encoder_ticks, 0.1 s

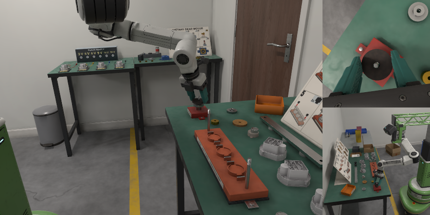R joints -103 81 110 118 -47 -66 108, 641 320 73, 32 32 -89, 72 -70 0, 51. Torso joints 453. Base. Camera 408 -632 411, 7 93 -36, 99 -9 -4
871,2975,3296,3387,1517,1293,3277,51,453,0,0,2048

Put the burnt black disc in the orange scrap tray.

869,3004,3269,3406,1479,1279,3280,42,453,0,0,2048
